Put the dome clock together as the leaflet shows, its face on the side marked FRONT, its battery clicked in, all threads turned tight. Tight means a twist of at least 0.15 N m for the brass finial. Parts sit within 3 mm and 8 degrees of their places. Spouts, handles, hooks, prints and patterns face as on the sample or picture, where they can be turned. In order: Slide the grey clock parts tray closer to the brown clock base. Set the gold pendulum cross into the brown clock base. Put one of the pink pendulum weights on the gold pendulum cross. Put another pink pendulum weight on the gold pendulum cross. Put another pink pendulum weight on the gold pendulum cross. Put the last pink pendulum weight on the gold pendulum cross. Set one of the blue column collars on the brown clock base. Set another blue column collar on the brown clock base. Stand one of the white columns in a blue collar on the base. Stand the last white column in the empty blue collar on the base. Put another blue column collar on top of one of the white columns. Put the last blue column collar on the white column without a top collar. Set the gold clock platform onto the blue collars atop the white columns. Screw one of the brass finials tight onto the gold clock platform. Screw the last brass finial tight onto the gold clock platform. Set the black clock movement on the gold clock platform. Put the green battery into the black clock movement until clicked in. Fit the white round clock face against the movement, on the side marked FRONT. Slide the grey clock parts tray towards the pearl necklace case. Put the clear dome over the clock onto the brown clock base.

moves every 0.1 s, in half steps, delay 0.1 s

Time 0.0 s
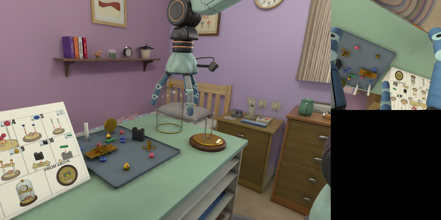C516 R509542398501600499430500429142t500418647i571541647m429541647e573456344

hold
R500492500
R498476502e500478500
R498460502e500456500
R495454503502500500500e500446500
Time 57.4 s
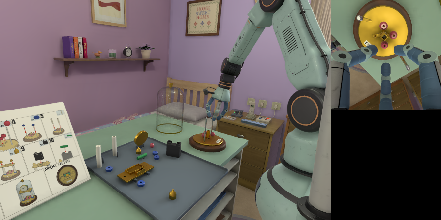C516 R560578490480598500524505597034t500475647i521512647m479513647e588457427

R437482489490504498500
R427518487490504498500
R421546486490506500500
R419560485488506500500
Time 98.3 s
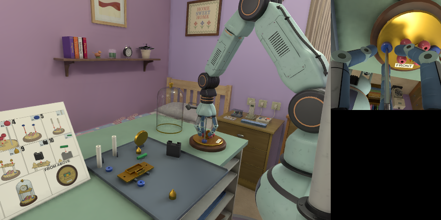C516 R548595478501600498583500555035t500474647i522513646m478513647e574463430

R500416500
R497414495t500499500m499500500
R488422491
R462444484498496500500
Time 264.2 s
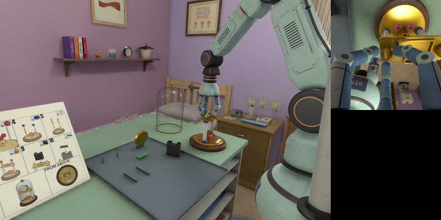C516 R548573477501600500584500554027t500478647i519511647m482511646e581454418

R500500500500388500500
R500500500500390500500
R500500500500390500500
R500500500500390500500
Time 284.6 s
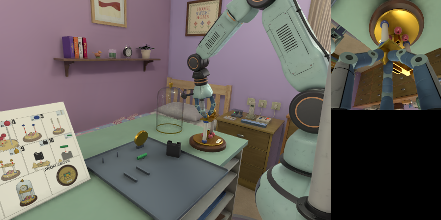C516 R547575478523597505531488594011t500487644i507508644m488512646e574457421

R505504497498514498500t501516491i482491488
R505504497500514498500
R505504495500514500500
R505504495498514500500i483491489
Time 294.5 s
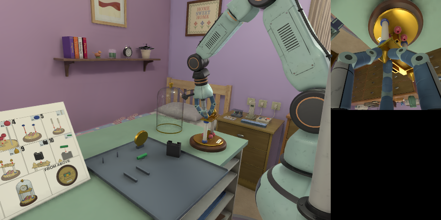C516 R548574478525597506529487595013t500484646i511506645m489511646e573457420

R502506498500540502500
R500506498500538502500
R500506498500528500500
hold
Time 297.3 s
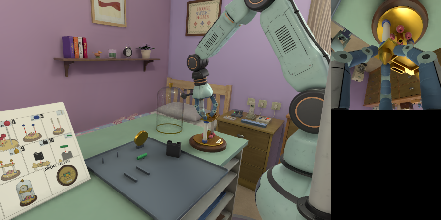C516 R548575477524597500537491592031t500477646i520512647m480512646e573459422

R502500498497468505500
R500498500497464505500
R500498500497464505500
R502500498497464505500
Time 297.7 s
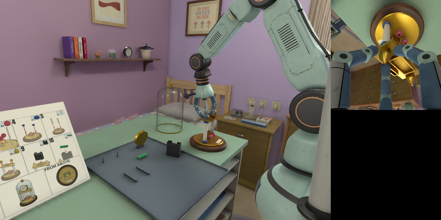C516 R548574477519598503510495599031t500477646i520512647m480512646e575457420

R502500500499464504500
R502498500499466504500
R500498498499464504500
R500500498499464504500
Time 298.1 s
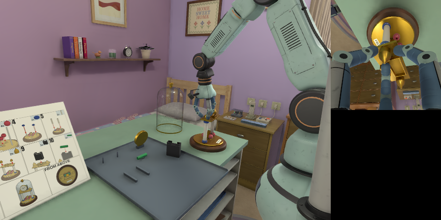C516 R548574477514599506486496599031t500477646i520512647m480512646e577456419

R502500498499464504500
R502498500499466504500
R500498500502464502500
R500500500502464502500
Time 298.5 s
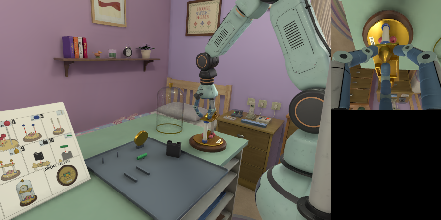C516 R548574477509599509460495592031t500477646i520512647m480512646e579454417

R502500498502464502500
R502498498502464502500
R502498498504464501500
R500500500504466501500
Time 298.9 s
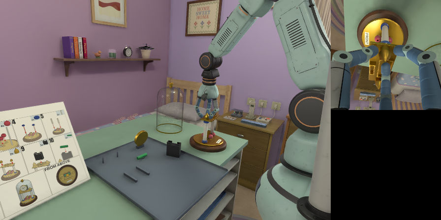C516 R548574477504599513434493575031t500477646i520512647m480512646e581452414

R500500500504466501500
R500498500504464501500
R502498498504464501500
R502500498504464501500
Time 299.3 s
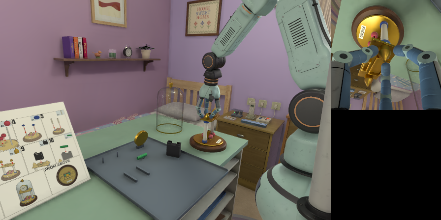C516 R548574477500599516418491557031t500477646i520512647m480512646e582452413

R500500498504464501500
R500500500506464499500
R502500500506464499500
R502498500506466499500
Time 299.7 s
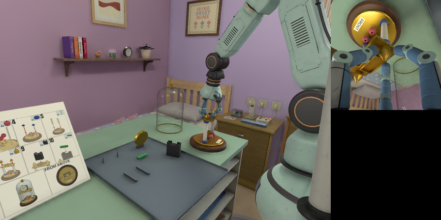C516 R548574477495598519406489532031t500477646i520512647m480512646e584451412

R502500498506468499500
R500504498504472499500
R500506500504480499500
R500508500502490498500
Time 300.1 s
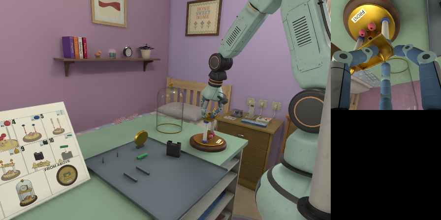C516 R549574477491597521401488509031t500477646i520512647m480512646e585450410

R500506500502496500500
hold
R500500500500500500500
hold
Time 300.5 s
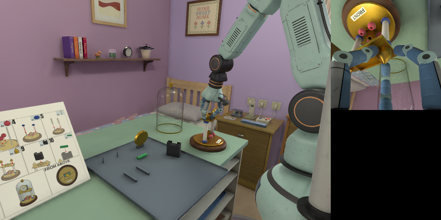C516 R549575477490597522401488506031t500477646i520512647m480512646e585450411

R500500500t500504500i496497500m504498500
hold
Rt500504500i495497500m504498500
Rt500499500i495497500m504498500
Rt500499500i495498500m504498500
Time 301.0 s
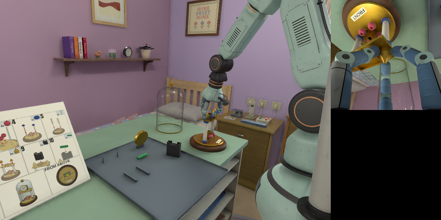C516 R549575477490597522401489506024t500480647i517509647m483510646e585450411

Ri499500500m504498500
Ri500500499m504497500
Rt500502499i496498498m502499499
Rt500510496i485492493m512493494
Rt500515493i479488488m517490488
Rt500516492i477487486m520488487
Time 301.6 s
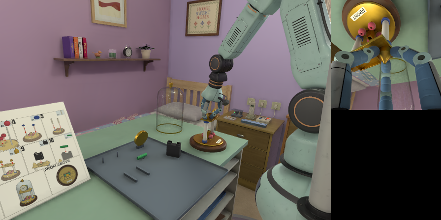C516 R548575477490597522401488506017t500480646i514508647m488507646e585450411

R500500500
R500500500500506500500
R500500500500522500500t500515493
R498500500500534500500
R498500500500538500500t500516492i477488485m519487486
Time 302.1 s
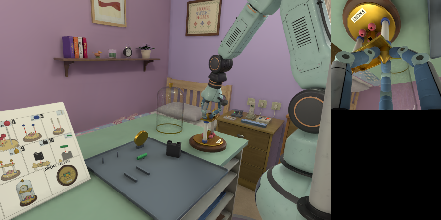C516 R548575477492597523402488513016t500481646i514507647m489508646e584450411

R498500498500540500500t500519491i474487483m521486485
R498502498500540500500t500521489i471487480m522483482
R498502500500536502500t500521489i469487479m523482481
R500502500500526502500i470488479m523480481
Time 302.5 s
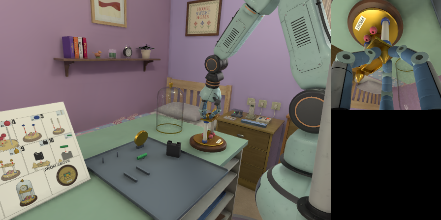C516 R548575477499597524410489541015t500482645i514505646m490510646e583451411

R500502500500516500500t500519490i469490479m522479480
R498502500500512500500
R498502500502514500500
R500504502502514500500t500516492i472494483m519479483
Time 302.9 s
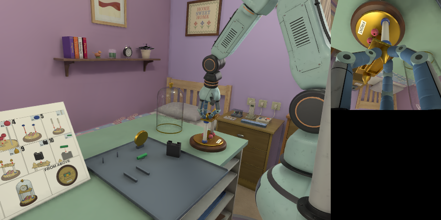C516 R548575477502597524416489554013t500483645i513503645m491510646e582451411

R502504502500518500500t500513493i478497487m517479484
R502504502500528502500
R502504502500532502500t500513494i477498488m516477484
R502504502500524500500i476499487m516476483
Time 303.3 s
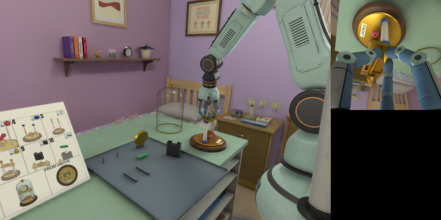C516 R548574476506597524426488566012t500484644i511502644m491511646e581451412

R502504502500518500500t500513494i475500487m517474482
R504504503500514500500t500514493i474500486m518473480
R504504503500514500500t500515492i474500485m518472479
R504504503500514500500t500516491i476491483m522481481
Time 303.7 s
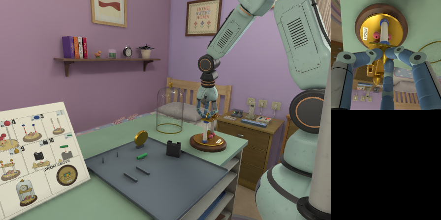C516 R548574476509597523436488576011t500485644i510501644m491512646e580452412

R504504503500516500500t500517491i475490482m523480480
R504504503500516498500
R504504503500514498500
R504504503500512500500
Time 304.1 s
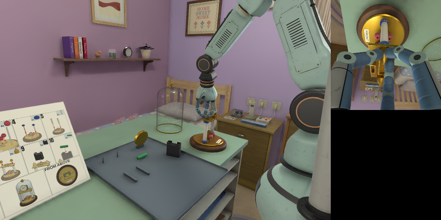C516 R547574476511597522444488582010t500486643i511501644m492513646e579453413

R504504503500514500500
R504504503500514500500
R504504503500516500500
R504504503502528500500
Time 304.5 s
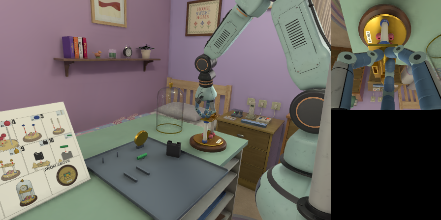C516 R547574477513597520454488588010t500487642i511500644m493513646e578453414

R504504503502536498500
R504504503500538498500t500513493i476493484m518479482
R504504503500540500500i475493484m519478482
R505504503500540500500t500514492i474494483m519478481
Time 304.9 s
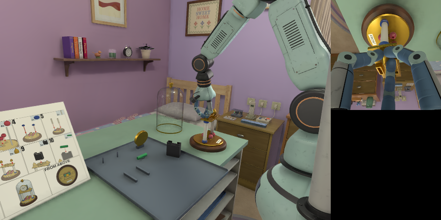C516 R547574477518597517475488596010t500487642i511498643m495514645e576454415

R505504503500540500500
R504504503500540500500
R506502501500538498500
R507502504500538500500t500511495i478497487m505487494
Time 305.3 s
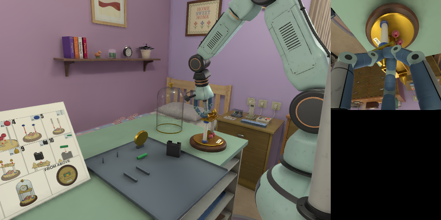C516 R547575477522597510508488599004t500489641i509495642m506506637e574457419

R505502503500538500500t500508498i482500492m500490498
R505502503500540500500t500490505i498510505m487498510
R505504503500540500500m487497509
R508504502500538500500i496509503m488497508
